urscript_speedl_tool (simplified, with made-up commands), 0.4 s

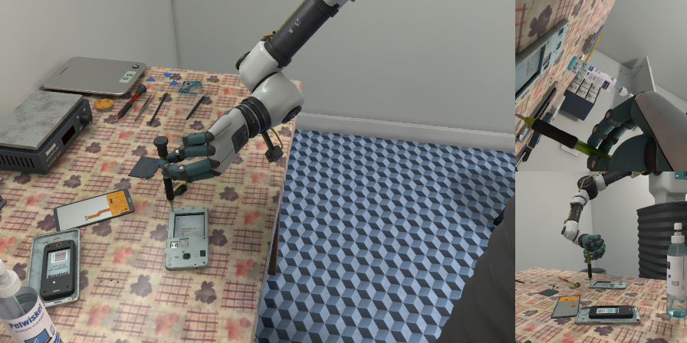R -137 459 559, -98 18 -7, 7 -2 -100, 4, tips 14 37 124, 24 56 125, 6 57 125, -10 37 58, -21 40 53. Camera 577, 1 65 76, 100 -1 0

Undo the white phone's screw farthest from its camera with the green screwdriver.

speedl(in_tool([-0.024, -0.002, -0.004, -0.21, 0.00, -0.06]), a=5)
rq_move(255)
set_thumb([0.000, 0.000, 0.000])
set_index([0.000, 0.000, 0.000])
set_middle([0.000, 0.000, 0.000])
set_ring([0.000, 0.000, 0.000])
set_little([0.000, 0.000, 0.000])
